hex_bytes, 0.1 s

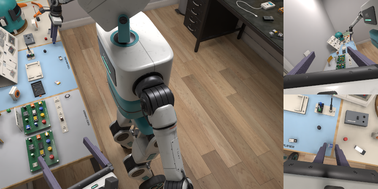R -561 990 1252, -30 94 -15, -45 0 89, 33. L -209 643 297, -65 7 76, 74 32 60, 128. Base. Camera 1814, 2 78 62, 100 -2 0

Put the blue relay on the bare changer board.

7DF7FA88C7F880081CBDC800800800800800800000800800800
